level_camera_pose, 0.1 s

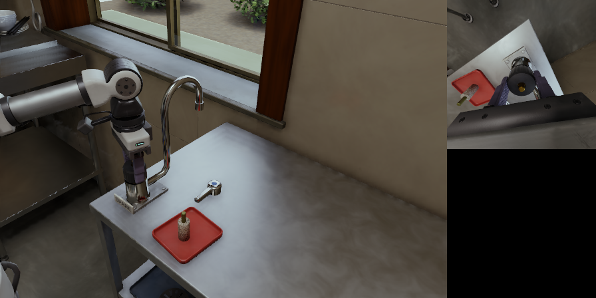R -180 496 611, 0 100 0, -55 0 83, 50. Base. Camera 584, 3 57 82, 100 -5 0
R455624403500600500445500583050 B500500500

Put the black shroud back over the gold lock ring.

R455624403499600499445500583061
